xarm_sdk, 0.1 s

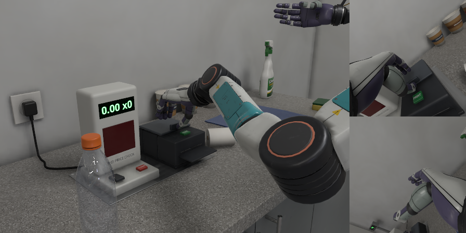R 535 -159 1323, 39 91 14, 92 -38 -7, 93, tips 15 -10 122, 21 103 119, 4 105 123, -13 105 119, -28 101 98. L 633 265 1025, 42 0 -91, -91 1 -42, 34, tips 16 -23 122, 21 -72 123, 4 -72 123, -12 -73 120, -27 -74 108. Camera -5 857 1317, 69 -65 -31, -69 -73 -2
right.set_servo_cartesian([535.4, -159.1, 1323.4, -25.2, -80.8, -87.8])
right.set_gripper_position(850)
right.move_thumb(14.8, -9.7, 122.0)
right.move_index(21.3, 103.4, 119.1)
right.move_middle(3.9, 105.1, 122.9)
right.move_ring(-12.6, 105.4, 119.5)
right.move_little(-28.4, 101.5, 98.4)
left.set_servo_cartesian([633.1, 264.7, 1024.9, -155.2, 0.2, -90.4])
left.set_gripper_position(313)
left.move_thumb(15.5, -22.6, 122.3)
left.move_index(21.2, -71.7, 122.9)
left.move_middle(4.1, -72.0, 122.8)
left.move_ring(-12.4, -73.1, 119.7)
left.move_little(-27.2, -74.1, 107.7)

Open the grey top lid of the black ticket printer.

right.set_servo_cartesian([535.5, -159.0, 1323.3, -25.0, -80.8, -87.9])
left.set_servo_cartesian([641.4, 264.7, 1026.9, -155.2, 0.2, -90.4])
left.set_gripper_position(312)
left.move_thumb(15.4, -22.6, 122.3)
left.move_index(21.2, -71.3, 123.0)
left.move_middle(4.1, -71.8, 123.0)
left.move_ring(-12.5, -73.0, 119.7)
left.move_little(-27.0, -74.4, 107.7)
